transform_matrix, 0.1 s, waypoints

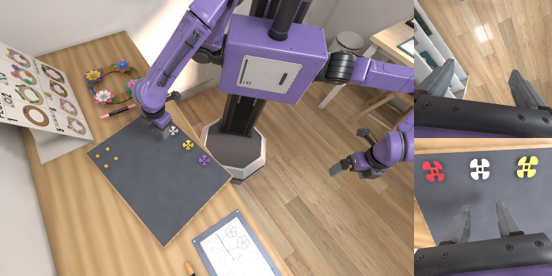R 368 -347 84, 0 0 -100, 44 90 0, 44. L 402 328 89, 0 0 -100, -11 99 1, 94. Base. Camera 721 -151 739, -48 -3 -88, -17 98 6
right matrix: -0.896 0.443 -0.001 0.368 0.443 0.896 0.001 -0.347 0.001 0.001 -1.000 0.084; gripper: 0.044
left matrix: -0.994 -0.107 -0.004 0.402 -0.107 0.994 0.005 0.328 0.004 0.005 -1.000 0.089; gripper: 0.094
base: 0.000 0.000 0.000

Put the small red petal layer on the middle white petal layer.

right matrix: -0.895 0.446 -0.001 0.369 0.446 0.895 -0.001 -0.346 0.001 -0.001 -1.000 0.084
left matrix: -0.994 -0.107 -0.004 0.402 -0.107 0.994 0.005 0.327 0.004 0.005 -1.000 0.089
base: -0.003 0.000 -0.008
